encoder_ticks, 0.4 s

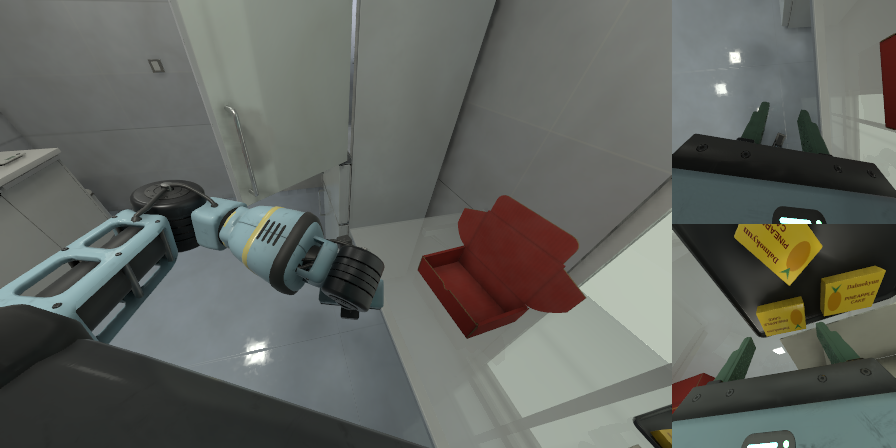R joints 65 89 -76 83 108 -74 60, 310 -590 69, -8 27 -96, -95 -30 0, 86. L joints 96 22 -97 122 59 -94 109, 387 56 145, 39 6 -92, 14 -99 -1, 41. Torso joints 500. Base. Head 14 40. Camera 119 21 594, 74 18 -65, 24 -97 0
2784,3064,1179,2994,3281,1204,2733,86,3136,2297,947,3440,2716,983,3292,41,500,0,0,2048,2208,2508

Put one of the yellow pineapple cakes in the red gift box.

2749,3032,1160,2958,3288,1256,2712,84,3136,2298,948,3441,2716,983,3293,41,500,0,0,2048,2209,2507
